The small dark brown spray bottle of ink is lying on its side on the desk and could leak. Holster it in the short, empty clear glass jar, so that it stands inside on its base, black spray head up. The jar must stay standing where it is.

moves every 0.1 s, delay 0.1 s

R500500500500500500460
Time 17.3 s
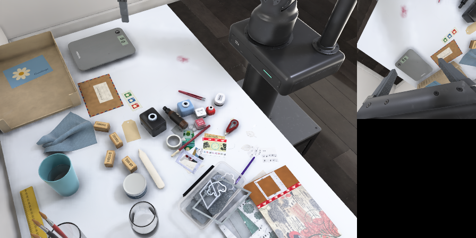C554 R457638457495600505497505400110e539534496

R502501495499506499460
R505502488497515498460
R508503483496524497500
R510504480495533496500
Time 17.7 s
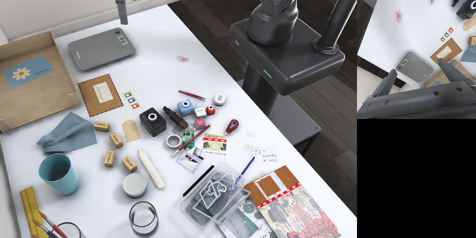C554 R458639454497600503482502402106e538534495

R511504477494538495460
R511505476494541493460
R511506476495542492460
R511506476497542491460
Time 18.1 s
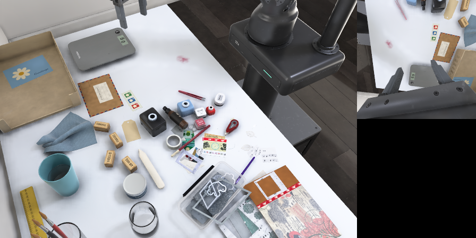C554 R463641444505600494431499427070e537533491

R512506476498542489467
R512507476498542488500
R511508477499542488500
R511509477500542487500
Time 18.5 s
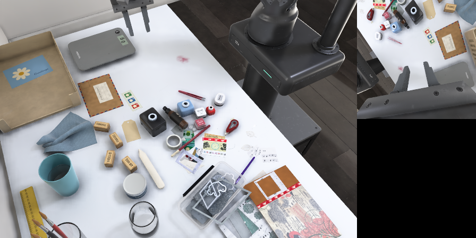C554 R468644434514598484402511481034e534534486

R511509477501541485500
R511510477502540484500e487506495
R511510477503540484500
R511511478504540483500
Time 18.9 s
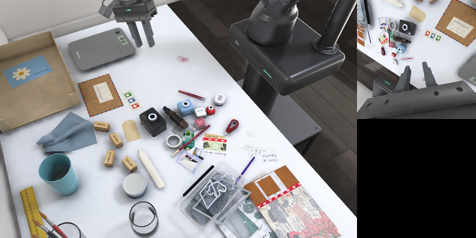C554 R472649424523594475414532540032e529536483

R511512479505539481500
R510514480506539480500
R510515480507538480500
R510516481508537479500
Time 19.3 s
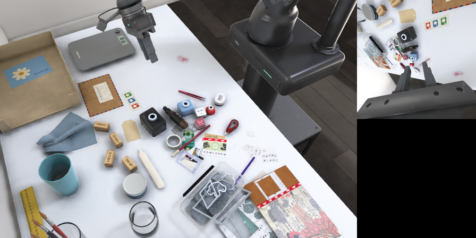C554 R477654415532588466462545581032e524539479

R509518482509537479500
R508519483510536479500
R508520485512535480500
R507521488514534482500
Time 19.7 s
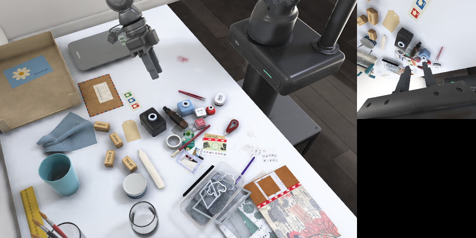C554 R481662407539582459524534591032e517543474

R506520490514531484500
R505518493513527487500
R504517495510521490500
R503517496507514493500
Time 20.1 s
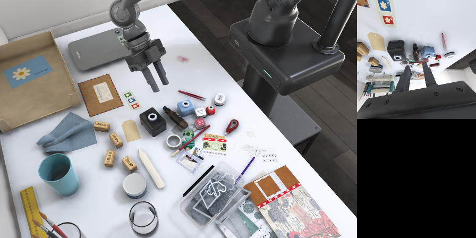C554 R483671404539582458565507575032e513546467

R501513497504508496500
hold
R500500500500501500500
hold
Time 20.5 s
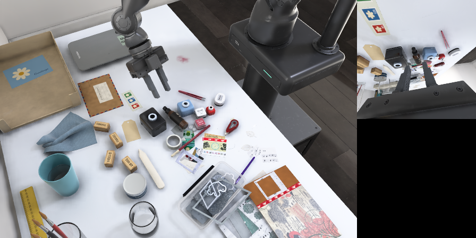C554 R484675403539582458573500568032e511548464

hold
R502507498e495504502
R505517495
R506524494
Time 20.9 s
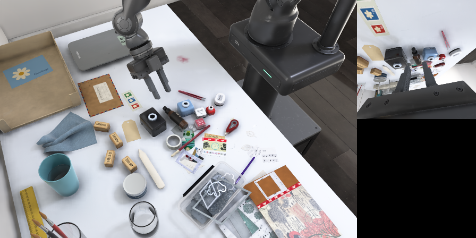C554 R484677402539582458573500568032e510549465

R507526494
R506525495
R504522496
R503518497
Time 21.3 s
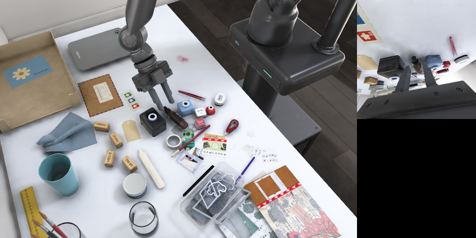C554 R487688399539582458573500568032e503555463

R502514498
R501508499
R500503500
hold
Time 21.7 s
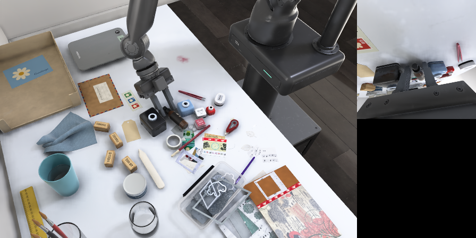C554 R488693399539582458573500568032e500559462

R500500500
R500500500500500500468
hold
hold
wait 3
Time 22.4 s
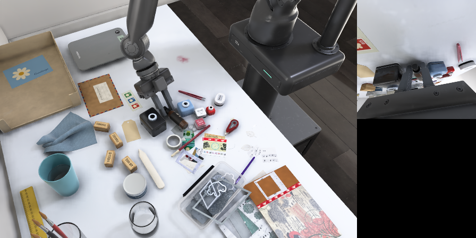C554 R487693399539582458573500568020e499559462

hold
hold
hold
R500494500
R500486499
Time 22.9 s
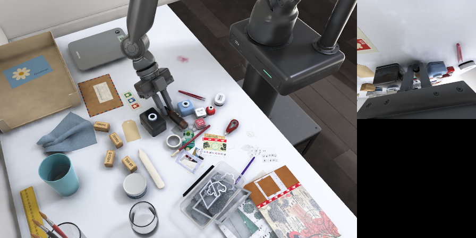C554 R487693399539582458573500568017e499559462

R500478498499498503500
R500472497497496507500
R499470496495493510500
R499470493494491512500
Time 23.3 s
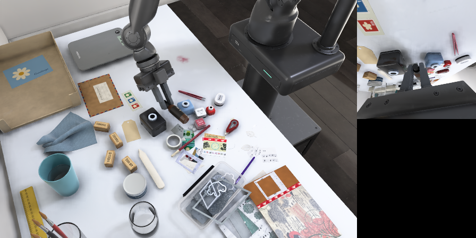C554 R487683398535583457570507571017e506552463

R499470490495490514500
R498470487495489515500
R497472484495488515500
R497474481496487514500
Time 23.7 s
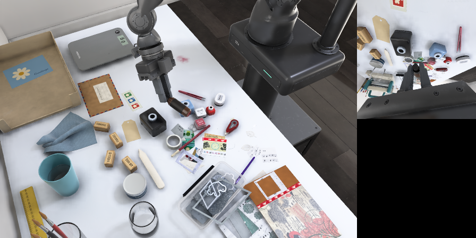C554 R487670393524586455555526579017e517543465

R497475478496487514500
R496477476496487514500
R496479475497487514500
R496480473497487514500
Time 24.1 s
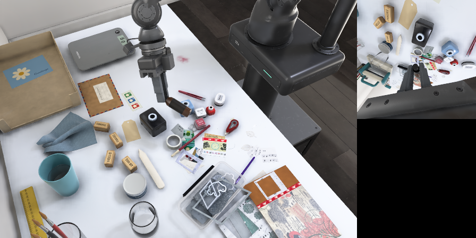C554 R485660384514588454531540586017e525539464

R496481472497487514500
R497483471497487514500
R496485471497487514500
R496486470497486514500
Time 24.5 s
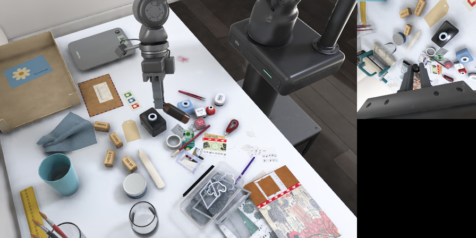C554 R484653371505588453505547588017e529537461

R495487470497486514500
R496489469497487514500
R496491469497487514500
R495491469497488515500
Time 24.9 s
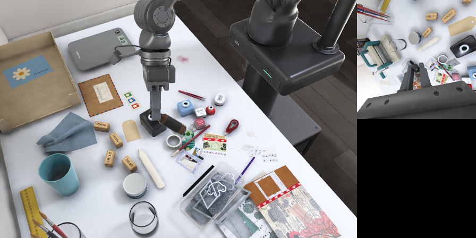C554 R482648358497586449477549584017e529538456

R496492470497488515500
R496493470497488515500
R496494470498489515500
R495495470497489516500
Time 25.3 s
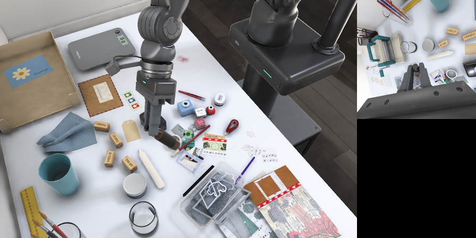C554 R480645345487582444452544576017e528539451

R496496470497489517500
R495497471497490517500
R496498471497491517500
R496499472498492518500
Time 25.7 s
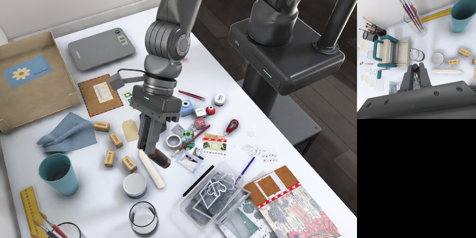C554 R478643332477575439431532565017e529541443

R496500472498493518500
R496501473497494518500
R496502475498495517500
R497502477498496515500
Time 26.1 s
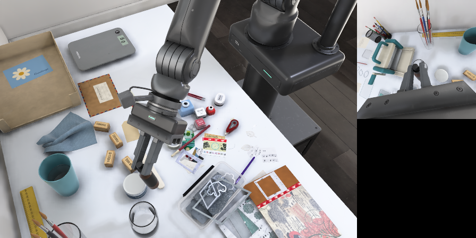C554 R476644320465566433419514556017e534544432

R497503479498497512500
R497505481499498510500
R499504486499499506500
R500501494499500503500
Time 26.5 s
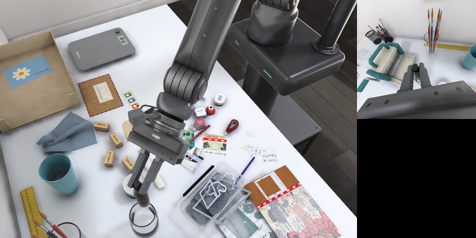C554 R475646311458558430415501552017e541547420

hold
hold
hold
hold
R499507495
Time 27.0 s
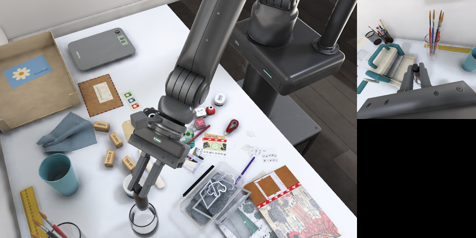C554 R475646311457557430415500553017e542548417

R498515491
R499523493
R500527497
R500528500
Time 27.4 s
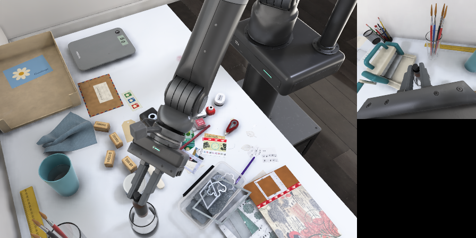C554 R475652308457557430415500553017e541552413

R500526500
R500524500e498512488
R500521500
R501518500
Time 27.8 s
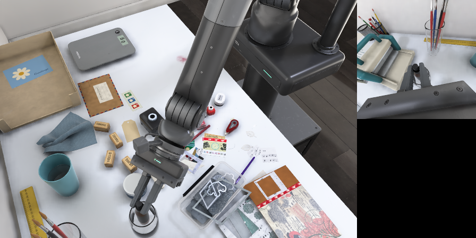C554 R475663308457557430415500553017e539558408

R500516501
R500514500
R499511500
R500508500
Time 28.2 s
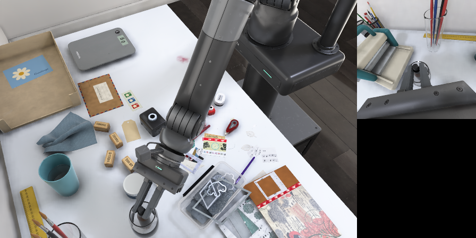C554 R475670308457557430415500553017e537562404

R501506501
hold
hold
hold
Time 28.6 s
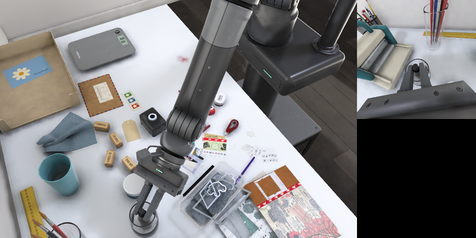C554 R475673308457557430415500553017e537563403

R500500500501500500510
R500500500501500500505
R500500500500500500500
hold
R500498500
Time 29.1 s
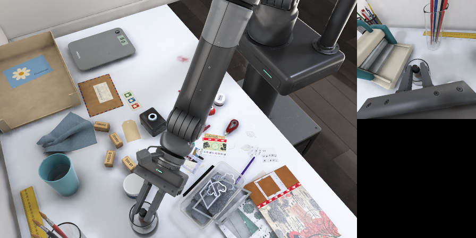C554 R475673308457557430415500553026e537563403

R502490503
R505481507
R507474512
R508474514
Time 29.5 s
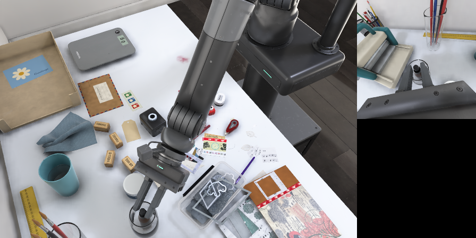C554 R476669309457557430415500553022e538560406

R506483510
R503494503
hold
hold
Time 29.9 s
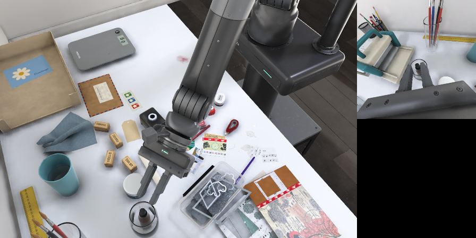C554 R478662313457557430415500553022e541554411

R503494505504500497540
R506488511508500494540
R508483514511500493540
R509484515513500492540
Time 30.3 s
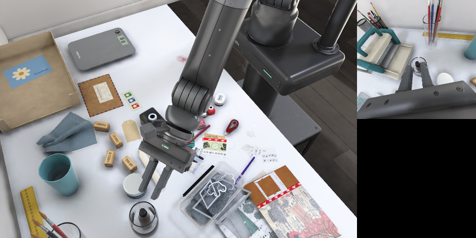C554 R480659316460565435415501553022e542551414

R510483515513500492540
R509483515513500492540
R508484513511500493540
R507487511510500494540
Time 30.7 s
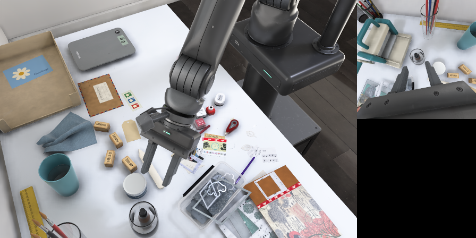C554 R484652323468580448415500553050e543545422

R505489509508500495540
R505492507506500496540
R503495504504500498538
hold
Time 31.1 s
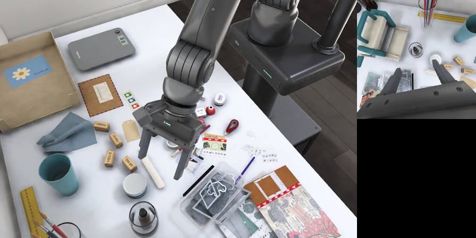C554 R486647326474586457415500553086e544543425

hold
hold
hold
hold
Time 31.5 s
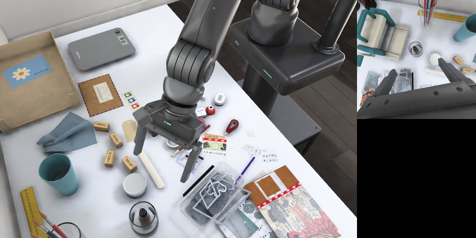C554 R486647326474587458415500553110e544543425

hold
hold
hold
hold
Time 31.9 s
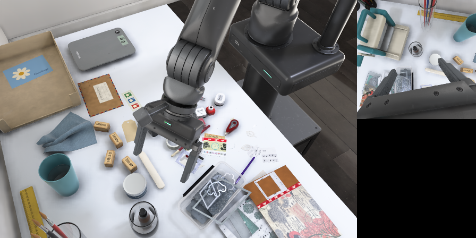C554 R486647326474587458415500553110e544543425

hold
hold
hold
hold
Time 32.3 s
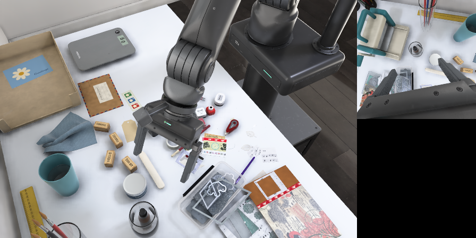C554 R486647326474587458415500553110e544543425

done
